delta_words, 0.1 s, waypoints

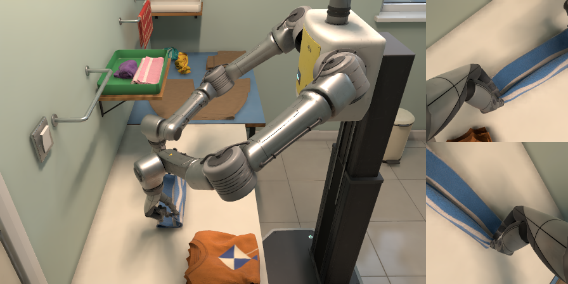R -158 925 1152, 66 72 24, -74 68 -1, 0, tips 17 41 134, 18 59 134, 7 48 68, -11 47 60. L -143 923 907, 67 74 10, 74 -67 2, 0, tips 17 -40 134, 19 -58 134, 7 -49 67, -12 -47 60. Base. Camera 984, 0 57 82, 100 1 0

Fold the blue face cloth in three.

R left 8 down 20 tipaway 1 tipright 8 open 1t501514495i502490496m500500500r500500500 L left 8 down 20 tipright 8t501485495i501512496m500501501r500500500 B499500500
